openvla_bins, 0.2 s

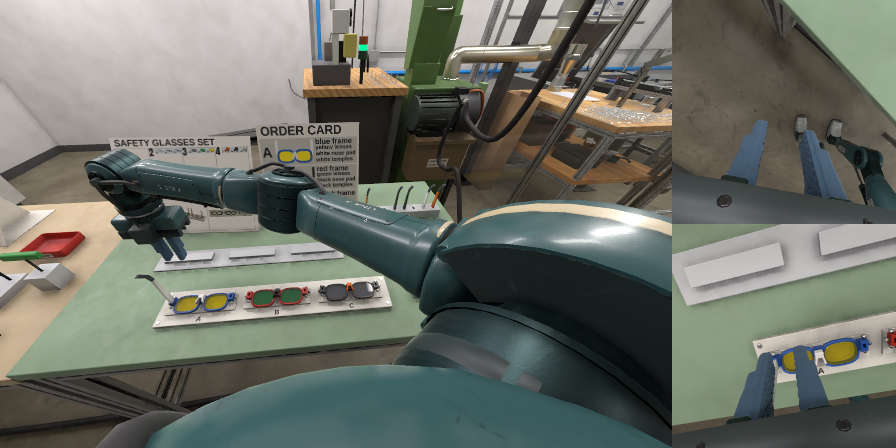R -370 69 514, -2 76 65, 100 -5 9, 20. L -525 264 295, 0 74 67, 82 -38 42, 32. Base. Head -40 42. Camera 525, 0 -74 -67

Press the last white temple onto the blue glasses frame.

161 113 138 128 128 128 46 128 128 128 128 128 128 75 128 128 128 128 128
